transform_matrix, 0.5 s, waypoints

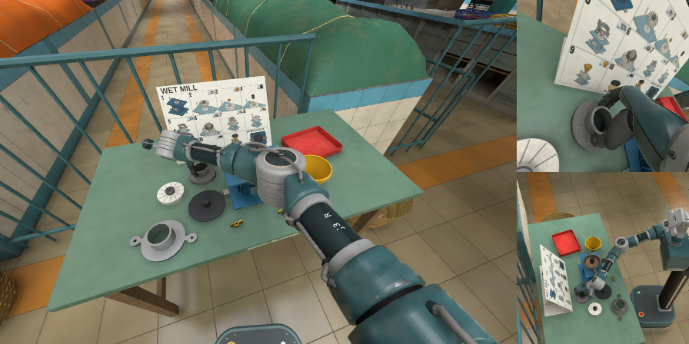R 654 191 43, 0 0 -100, 96 -28 0, 56, tips 13 9 124, 25 79 126, 7 81 126, -10 43 56, -22 41 51. Base. Head -3 47. Camera 134 -5 571, 67 -4 -74, -6 -100 0
matrix: 0.275 0.961 0.003 0.654 0.961 -0.275 -0.001 0.191 0.000 0.003 -1.000 0.043; gripper: 0.056; thumb: 0.013 0.009 0.124; index: 0.025 0.079 0.126; middle: 0.007 0.081 0.126; ring: -0.010 0.043 0.056; little: -0.022 0.041 0.051
base: 0.000 0.000 0.000
head: -0.060 0.828

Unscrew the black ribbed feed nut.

matrix: 0.144 0.990 -0.004 0.638 0.990 -0.144 0.000 0.144 0.000 -0.004 -1.000 0.168; gripper: 0.081; thumb: 0.014 -0.001 0.124; index: 0.024 0.095 0.126; middle: 0.007 0.095 0.126; ring: -0.010 0.041 0.063; little: -0.022 0.040 0.056
head: -0.062 0.827
